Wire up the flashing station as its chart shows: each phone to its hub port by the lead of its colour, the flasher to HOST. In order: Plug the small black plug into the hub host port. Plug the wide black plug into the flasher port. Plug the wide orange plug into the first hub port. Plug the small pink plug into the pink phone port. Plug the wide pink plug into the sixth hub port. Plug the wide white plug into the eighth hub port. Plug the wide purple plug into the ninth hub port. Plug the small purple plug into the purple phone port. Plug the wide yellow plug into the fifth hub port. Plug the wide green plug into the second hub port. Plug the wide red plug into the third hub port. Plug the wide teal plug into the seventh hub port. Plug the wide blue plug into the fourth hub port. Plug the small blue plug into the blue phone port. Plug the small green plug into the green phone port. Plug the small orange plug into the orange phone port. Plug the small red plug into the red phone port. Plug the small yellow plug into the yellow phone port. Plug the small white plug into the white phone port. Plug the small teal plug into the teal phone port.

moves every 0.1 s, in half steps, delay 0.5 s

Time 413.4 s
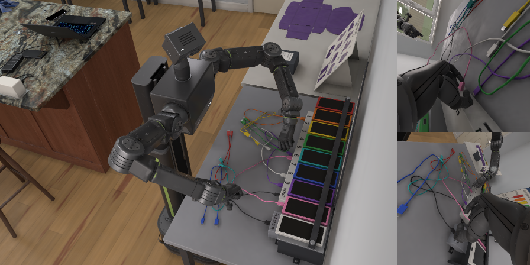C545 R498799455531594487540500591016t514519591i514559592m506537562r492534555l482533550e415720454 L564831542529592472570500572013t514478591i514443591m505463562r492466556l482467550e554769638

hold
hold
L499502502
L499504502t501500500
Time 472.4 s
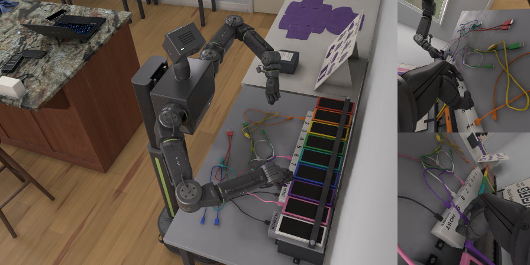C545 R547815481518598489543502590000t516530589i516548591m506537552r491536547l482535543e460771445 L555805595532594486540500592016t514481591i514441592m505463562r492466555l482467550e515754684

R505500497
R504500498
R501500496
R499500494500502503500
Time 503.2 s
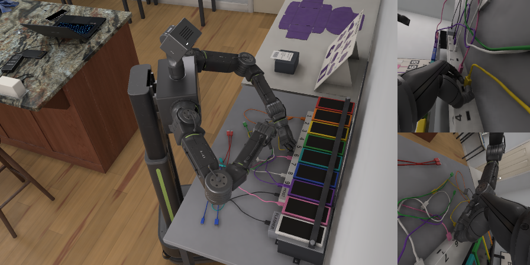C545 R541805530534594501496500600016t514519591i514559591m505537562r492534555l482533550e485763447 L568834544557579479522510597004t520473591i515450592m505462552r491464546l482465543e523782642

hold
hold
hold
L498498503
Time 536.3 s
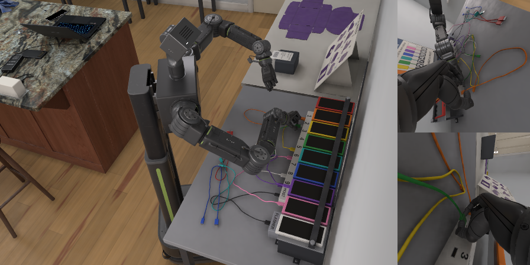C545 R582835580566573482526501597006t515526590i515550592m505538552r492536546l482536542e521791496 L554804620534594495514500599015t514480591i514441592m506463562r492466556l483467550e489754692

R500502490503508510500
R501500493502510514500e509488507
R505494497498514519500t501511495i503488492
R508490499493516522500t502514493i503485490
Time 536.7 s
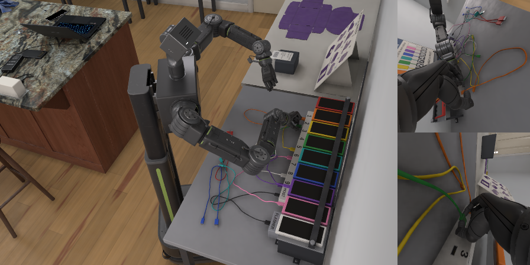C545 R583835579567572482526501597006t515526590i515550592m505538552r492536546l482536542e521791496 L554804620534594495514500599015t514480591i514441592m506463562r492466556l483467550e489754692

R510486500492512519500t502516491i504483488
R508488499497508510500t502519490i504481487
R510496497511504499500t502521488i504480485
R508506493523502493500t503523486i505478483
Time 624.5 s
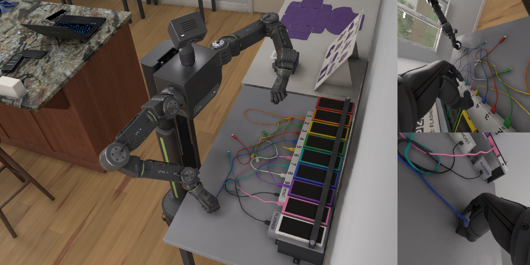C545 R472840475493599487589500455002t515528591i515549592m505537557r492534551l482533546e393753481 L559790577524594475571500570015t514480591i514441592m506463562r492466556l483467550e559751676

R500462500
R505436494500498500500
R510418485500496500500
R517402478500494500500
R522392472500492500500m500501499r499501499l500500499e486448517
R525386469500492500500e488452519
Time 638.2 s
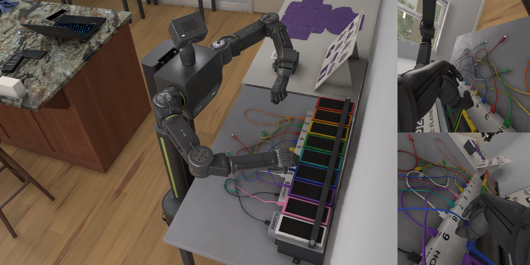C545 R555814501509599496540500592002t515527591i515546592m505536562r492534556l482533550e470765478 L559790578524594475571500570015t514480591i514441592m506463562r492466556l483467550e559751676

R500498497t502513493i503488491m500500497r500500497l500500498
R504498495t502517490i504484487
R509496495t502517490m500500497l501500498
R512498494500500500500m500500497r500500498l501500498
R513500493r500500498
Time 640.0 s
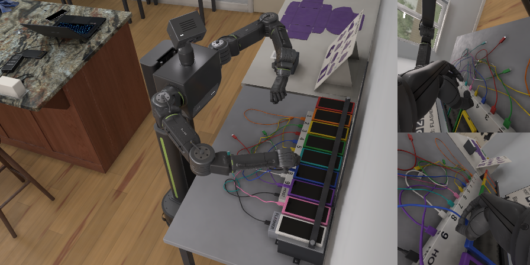C545 R556814500509600496540500592000t517531589i516542592m506537553r492535548l482535543e473764479 L558790578524594475571500570015t514480591i514441592m506463562r492466556l483467550e559751676

R481482508t497490502i498513501m500500505
R466466514500498500500t498493501i499505501l500500501
R445458515500486500500t500499500l500500501
R430462514500476500500i500499500l500500501
R436474511500472500500l500500501
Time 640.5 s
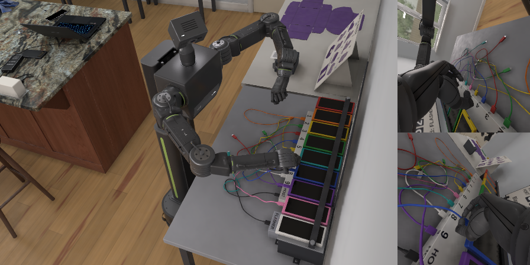C545 R556815500509600496540500592007t516526590i515553591m506537559r492533554l482534547e472764479 L560791577524594475571500570015t514480591i514441592m506463562r492466556l483467550e559751676

R449486506500476500500i500499500l501499502
R453496504500474500500t500501500i500499500e483494492
R443500504500468500500e477486490
R417504506500450500500e463474486
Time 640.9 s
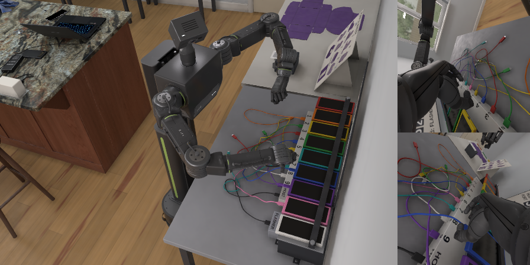C545 R549809502510599496534500594014t514521591i514558592m506537562r492534555l482534548e466762475 L559790578524594475571500570015t514480591i514441592m506463562r492466556l483467550e559751676

R388508506500434500500e457462484
R361514508501416498500e447452484 Le501500498
R346518508503406500500e443444488
R337522510503400500500e446438491
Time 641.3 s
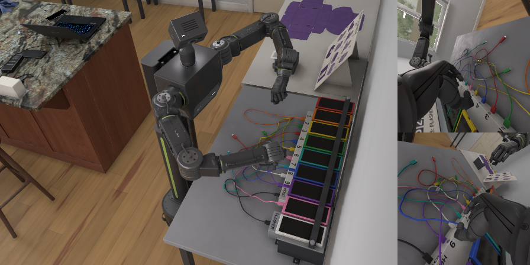C545 R541807503511599497520501598013t514522591i514557592m506537562r492534555l482533550e461761473 L559791577524594475571500570015t514480591i514441592m506463562r492466556l483467550e559751676

R335524510502400501500e448434495
R345524510502406501500e459432501
R359524508503416502500e466436504
R391520506503434502500e482450506
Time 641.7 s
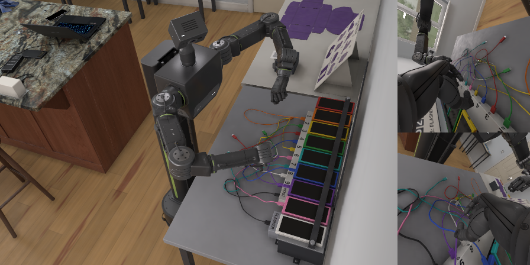C545 R520810504513599502477501597012t514522591i514557592m506537562r492534555l482533550e451754470 L559790577524594475571500570015t514480591i514441592m506463562r492466556l483467550e559751676

R421516504503452502500e491468505
R455510503500472503500
hold
R490502500499494502500
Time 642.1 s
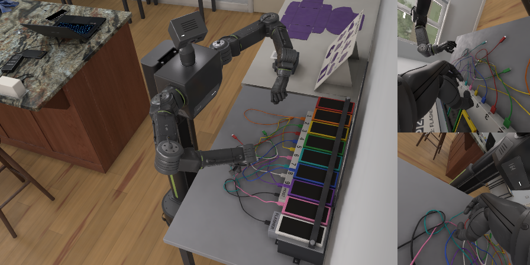C545 R495814506511599509430501572012t514522591i514557592m506537562r492534555l482533550e443743470 L559790577524594475571500570015t514480591i514441592m506463562r492466556l483467550e559751676

R496500499
hold
hold
R499496502 L497494500
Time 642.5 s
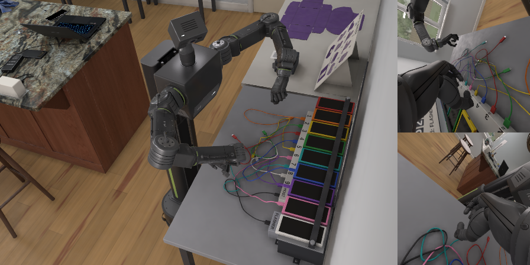C545 R485816507508599512417500556012t514522591i514557592m506537562r492534555l482533550e441739470 L559790577524594475571500570015t514480591i514441592m506463562r492466556l483467550e559751676

R499486502e503488500 L499484502e501486498
R499470502e503470500 L499470502e501468498
R497452500e502454501 L499452502e501452498
R497438500e497448500 L497438500e501448498
R497438500e497446500 L497438500e501446498
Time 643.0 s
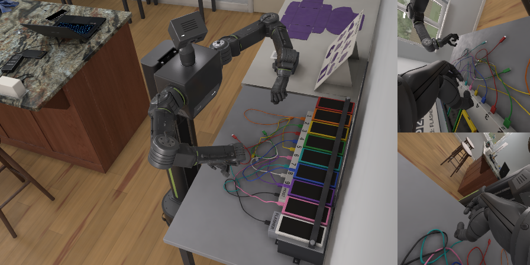C545 R485816507507599511416500555012t514522591i514557592m506537562r492534555l482533550e441739471 L559790577524594475571500570015t514480591i514441592m506463562r492466556l483467550e559751676

R499442502e500448500 L497442500e501448498
R499446502e503450500 L499446502e501448498
R499444502e503446500 L499444502e501446498
R497442500e503444500 L499442502e501444498
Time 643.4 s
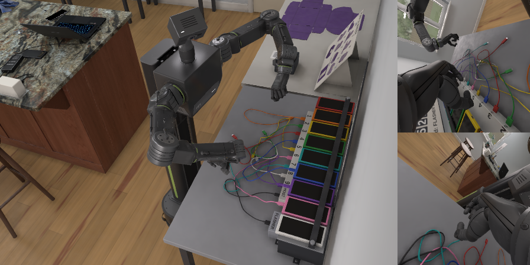C545 R485809507507599511416500555012t514522591i514557592m506537562r492534555l482533550e441733471 L559784577524594475571500570015t514480591i514441592m506463562r492466556l483467550e559745676

R497442500e503442500 L497440500e501442498
R497442500e503442500 L497442500e501440498
R499444502e504442501 L497444500e501440498
R499454502e506448499 L497454500e501448498
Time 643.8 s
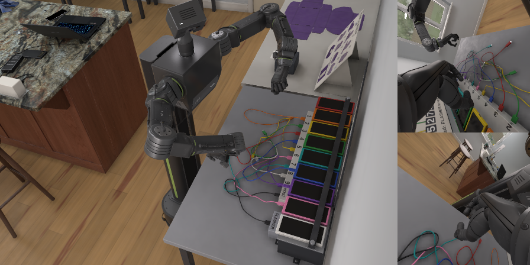C545 R485800507507599511416500555012t514522591i514557592m506537562r492534555l482533550e440724471 L559774577524594475571500570015t514480591i514441592m506463562r492466556l483467550e559736676

R499468502e507460501 L499468502e501460498
hold
hold
hold
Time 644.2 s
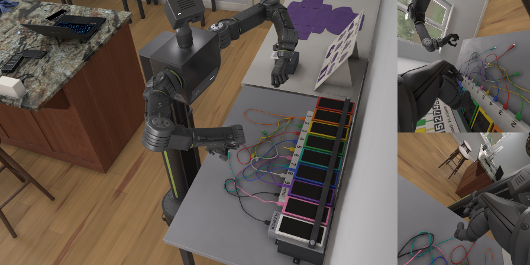C545 R485790507507599511416500555012t514522591i514557592m506537562r492534555l482533550e440714471 L559765577524594475571500570015t514480591i514441592m506463562r492466556l483467550e559726676

hold
hold
B500500502
B499501510
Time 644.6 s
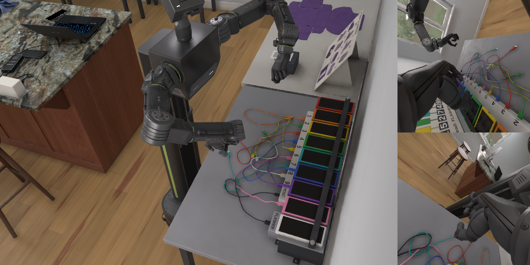C545 R485786507507599511416500555012t514522591i514557592m506537562r492534555l482533550e441709471 L559761577524594475571500570015t514480591i514441592m506463562r492466556l483467550e559721676

B497502521
L498498503 B496503532
B495504542
B494505551
B493505559
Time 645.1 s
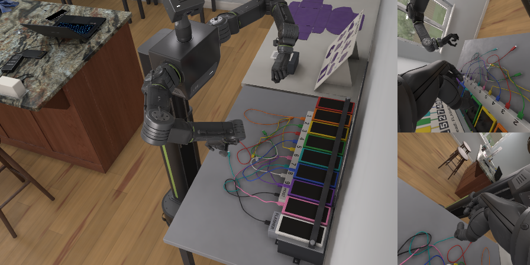C545 R486786507507599512416500554012t514522591i514557592m506537562r492534555l482533550e443709471 L559761579524594476570500571015t514480591i514441592m506463562r492466556l483467550e558721678

B492506566
B491507572
B491507576
B491506578
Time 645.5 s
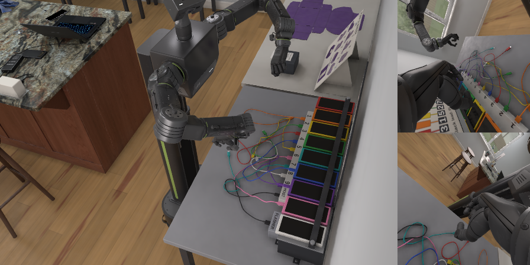C545 R496786515506599512410500543012t514522591i514557592m506537562r492534555l482533550e457709473 L560761594527594479561500579015t514480591i514441592m506463562r492466556l483467550e546721692

B490507579
B490507578
B491507576
B491506572
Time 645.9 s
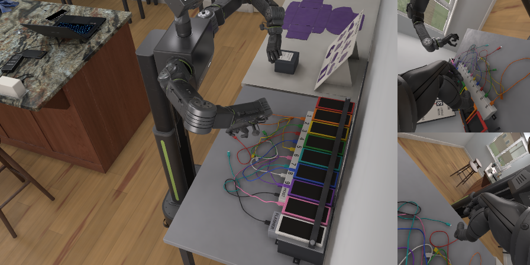C545 R511786530503599513403500523012t514522591i514557592m506537562r492534555l482533550e482709482 L557761622531594485543500590015t514480591i514441592m506463562r492466556l483467550e523721715

B492506567
B493505560
B494505551
B495504542
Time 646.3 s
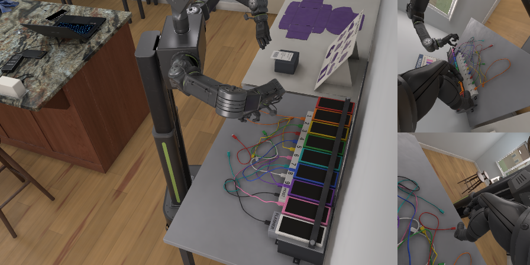C545 R523786551500599514400500500012t514522591i514557592m506537562r492534555l482533550e507709497 L547761651534594492521500598015t514480591i514441592m506463562r492466556l483467550e492721733

B496503532
B497502522
R498500496 B499501511
hold
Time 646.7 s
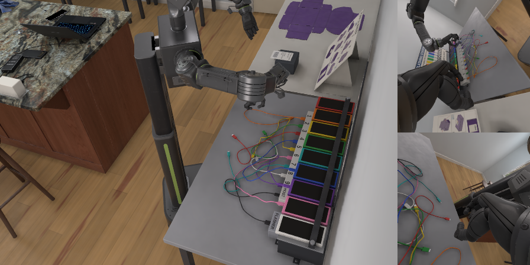C545 R530786569497599513402500482012t514522591i514557592m506537562r492534555l482533550e523709512 L534761671535594499503500600015t514480591i514441592m506463562r492466556l483467550e466721742

hold
hold
hold
hold
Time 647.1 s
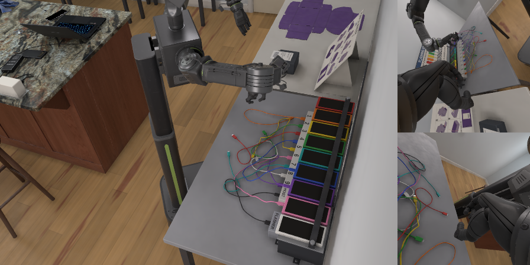C545 R531786576497599513403500475012t514522591i514557592m506537562r492534555l482533550e529709519 L528761678535594501496500600015t514480591i514441592m506463562r492466556l483467550e455721744

R500516500
R506540499
R514576498
R521604499500502500500e531544532
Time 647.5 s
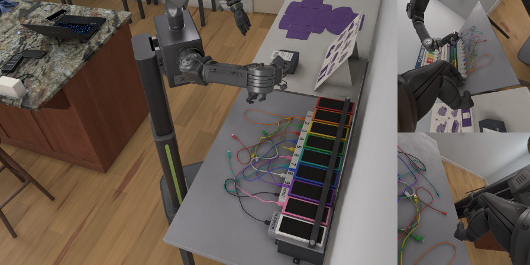C545 R531786575496599513403500475012t514522591i514557592m506537562r492534555l482533550e529709519 L529761678534594501496500600015t514480591i514441592m506463562r492466556l483467550e455721744

R524626499e536562541
R526638500501502498500e537572550
R526640500501502498500e528586542 Le503500500
R524632499e520590539
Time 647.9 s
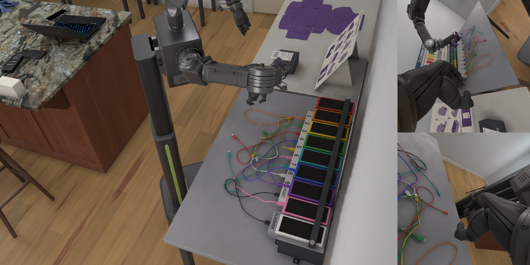C545 R532792576496599513403500475012t514522591i514557592m506537562r492534555l482533550e530712521 L528761678535594501496500600015t514480591i514441592m506463562r492466556l483467550e455721744

R520608498e511578529
R512580497501502496500e507556523
R506546499e505530517
Re501514506
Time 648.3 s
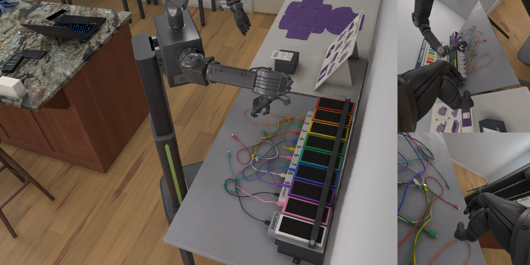C545 R537814576495599513403499476012t514522591i514557592m506537562r492534555l482533550e536723528 L529761678535594501496500600015t514480591i514441592m506463562r492466556l483467550e455721744

hold
R498500499
hold
hold
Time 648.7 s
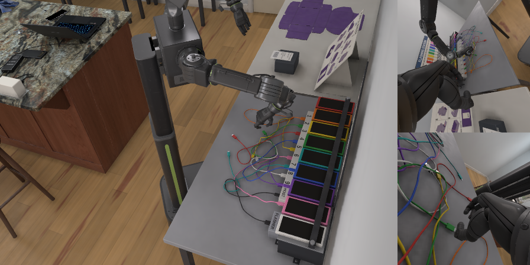C545 R540829575496599513403500477012t514522591i514557592m506537562r492534555l482533550e538734532 L529761678535594501496500600015t514480591i514441592m506463562r492466556l483467550e455722744

R502526507500484500500
R506550512500472500500
R506560512500472500500
R502550507
R499532502
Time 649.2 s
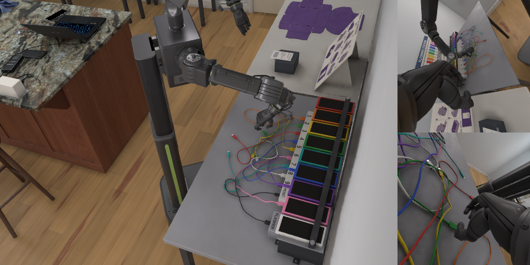C545 R540830576497599513403500477012t514522591i514557592m506537562r492534555l482533550e538735532 L528761678535594501496500600015t514480591i514441592m506463562r492466556l483467550e455721744

hold
hold
hold
hold
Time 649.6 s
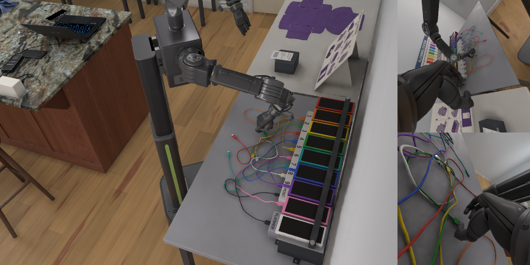C545 R541837577495599513406500465012t514522591i514557592m506537562r492534555l482533550e540741539 L529761678535594501496500600015t514480591i514441592m506463562r492466556l483467550e455721744

Ri500501501
R498500499t500504500i500496501
hold
Rt500504500i500495501
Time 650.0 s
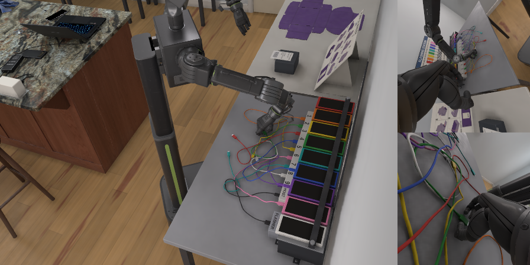C545 R541840577495599513407500463012t514522591i514556591m506537562r492534555l482533550e540742540 L528761678535594501496500600015t514480591i514441592m506463562r492466556l483467550e455721744

Ri500495500
Rt500502499i500495500
Ri500495500
Rt501502498i501497498
Rt502512493i503489493m500500498r500501498l500501499
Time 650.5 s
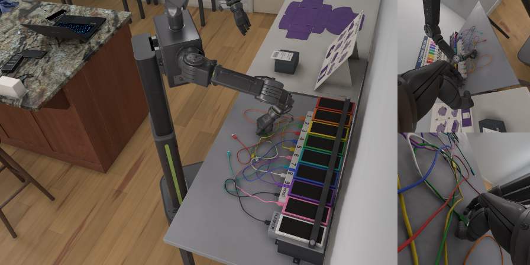C545 R541840577495599513407500463007t514525591i515553591m506537562r492534555l482533550e540742540 L528761678535594501496500600015t514480591i514441592m506463562r492466556l483467550e455721744

Rt503521487i504482486m500500497r500500497l500500498
Rt503524485i505480484
Rt503524484i505478483m500500497r500500498l501500498
Rt503525483r500500498l501500498
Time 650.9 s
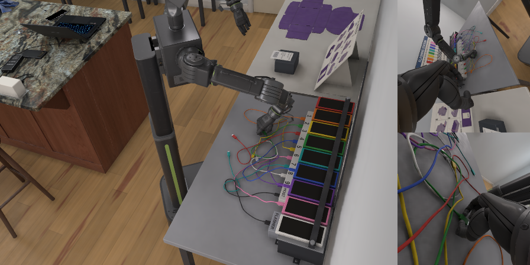C545 R541840577495599513407500463004t514526590i515549591m506537562r492534555l482533550e540742540 L528761678535594501496500600015t514480591i514441592m506463562r492466556l483467550e455721744

Rm500500497r500500498
Rr500500498l500500498
Ri505477481m500500497r500500498l500500498
hold
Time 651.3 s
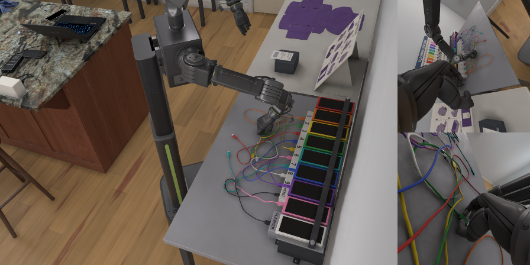C545 R541840577495599513407500463002t515528590i516548591m506537559r492534553l482533548e540742540 L528761678535594501496500600015t514480591i514441592m506463562r492466556l483467550e455721744

Rm500500498r500501498l500501498
hold
hold
R494494511m500501499r499501499l500501499e506496512
R488490521e508492516
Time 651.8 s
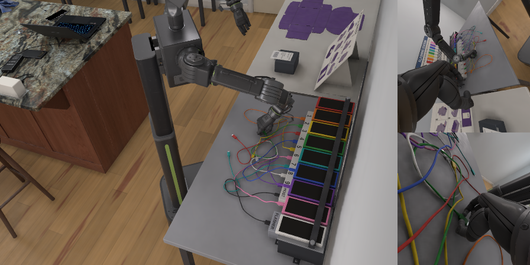C545 R541840577495599513407500463002t515528591i516548591m506537554r492533549l483533545e540742540 L528761678535594501496500600015t514480591i514441592m506463562r492466556l483467550e455721744

R486486534500502500500
R481486544500504500500
R479488552500506500500
R477490555502506501500
R475492557502506501500
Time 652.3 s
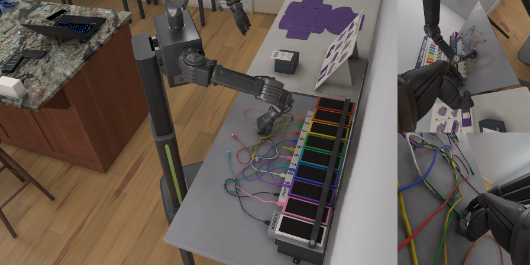C545 R540839579495599513407500463002t515528591i516548592m506538553r492535548l482535543e540741541 L528761678535594501496500600015t514480591i514441592m506463562r492466556l483467550e455721744

R477492558502506501500e509502537
R477492555500506500500
R480492548500506500500
R484494533
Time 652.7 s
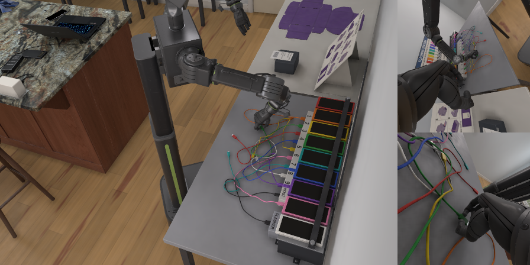C545 R537837587496599513406500466003t515528591i516548592m506538553r491535548l482535543e541741544 L528761678535594501496500600015t514480591i514441592m506463562r492466556l483467550e455721744

hold
hold
hold
hold
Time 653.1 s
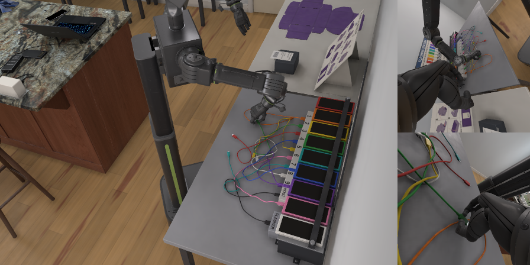C545 R534836596496599513405500469003t515528591i516548592m506538553r491535548l482535543e543741550 L528761678535594501496500600015t514480591i514441592m506463562r492466556l483467550e455721744

R493496515
R487492533
R483486548500506500500
R486476550501514498500
R498462534503528500500e504482495
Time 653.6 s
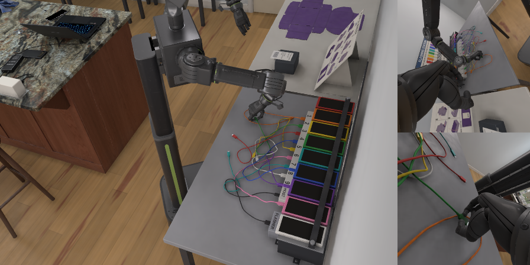C545 R533836599496599513405500470003t515528591i516548592m506538553r491535548l482535543e543742551 L528761678535594501496500600015t514480591i514441592m506463562r492466556l483467550e455721744

R511452511503540500500e500470464
R517456495504540501500e497472455
R516466487502534501500
R518470481502532501500
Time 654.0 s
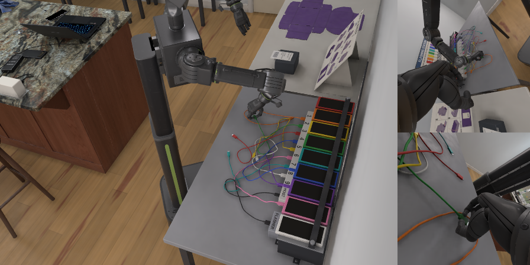C545 R531835604496599513404500472003t515528591i516548592m506538553r491535548l482535543e543742555 L528761678535594501496500600015t514480591i514441592m506463562r492466556l483467550e455721744

R521466470503540500500
R530456449504558501500
R534448428506576499500
R535450403506590499500
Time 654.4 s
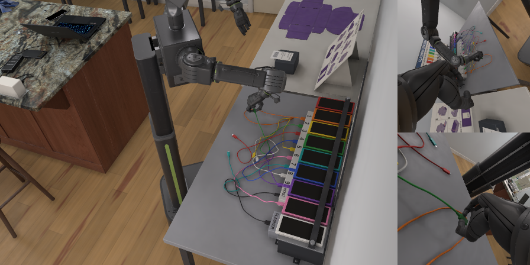C545 R533828607499599515400500492003t515528591i516548592m506538553r491535548l482535543e543737549 L528761678535594501496500600015t514480591i514441592m506463562r492466556l483467550e455721744

R535456388504598498500
R534462379504600498500
R531464379505600497500
R531470382505598497500
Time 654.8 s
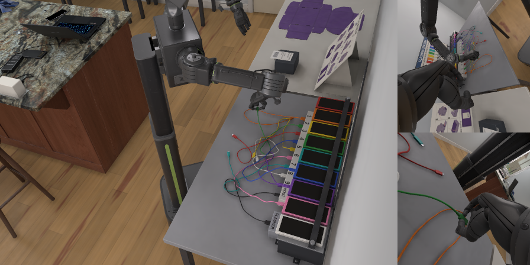C545 R537822601503599516402500518003t515528591i516548592m506538553r491535548l482535543e539733534 L529761678535594501496500600015t514480591i514441592m506463562r492466556l483467550e455721744

R532474385504594495500
R535484390502590497500
R535492398501584496500
R539498406501578496500
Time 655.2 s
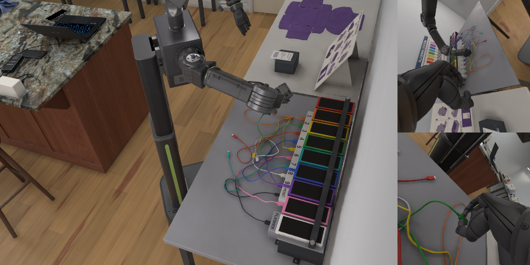C545 R544815583513598514426500567003t515528591i516548592m506538553r491535548l482535543e522729509 L528761678535594501496500600015t514480591i514441592m506463562r492466556l483467550e455721744

R538502413501572496500
R537506420500562497500
R538508428500554497500
R540510440500540497500
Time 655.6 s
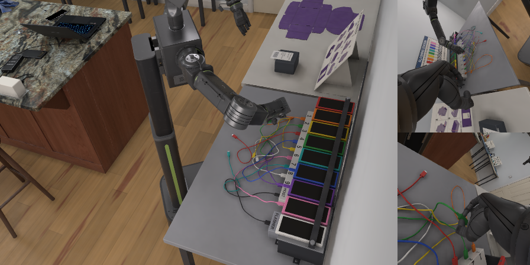C545 R550811564521598507471500596003t515528591i516548592m506538553r491535548l482535543e503728496 L528761678535594501496500600015t514480591i514441592m506463562r492466556l483467550e455721744

R540512450498528496500
R539512460
R538512468498506499500i505477479r500501499
R526508480
